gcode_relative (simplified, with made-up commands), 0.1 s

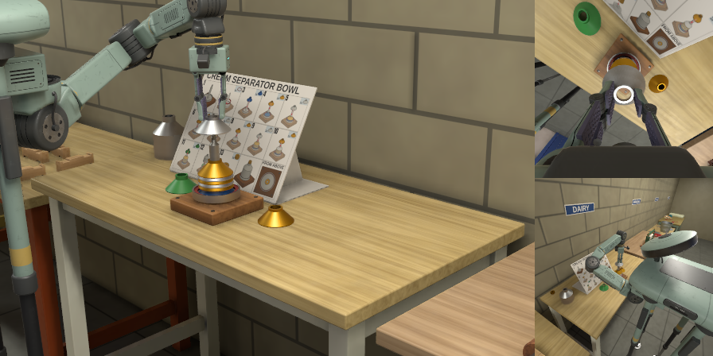R 550 -244 241, 0 0 -100, 71 -70 0, 31. Base. Camera -437 -1724 645, 58 75 -31, 79 -62 -3

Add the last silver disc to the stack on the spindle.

G91 G1 X-0.1 Y0.4 Z-13.9 A0.0 B0.0 C0.0 S20.0
